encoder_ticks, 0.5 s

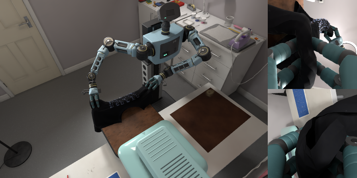R joints 78 147 -106 95 -18 30 -79, 168 -727 982, 78 -32 -55, -50 21 -84, 1, tips 18 -5 132, 19 12 132, -19 10 132, -19 -6 132. L joints 85 -11 -121 107 -34 -37 -59, 223 -299 962, 5 -98 -19, 2 -19 98, 0, tips 18 0 128, 19 -16 129, -19 -18 130, -19 0 128. Torso joints 695. Camera 995 -825 1991, -59 31 -74, 53 85 -7
2941,3722,841,3130,1840,2394,1148,1,18,-5,132,19,12,132,-19,10,132,-19,-6,132,3017,1925,675,3265,1667,1626,1378,0,18,0,128,19,-16,129,-19,-18,130,-19,0,128,695

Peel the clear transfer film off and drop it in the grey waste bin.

2986,3723,729,3081,1979,2393,959,0,18,21,115,19,-25,108,-19,-27,107,-19,29,106,2857,1927,652,3223,1614,1620,1283,0,18,-15,118,19,12,114,-19,12,114,-19,-25,110,695
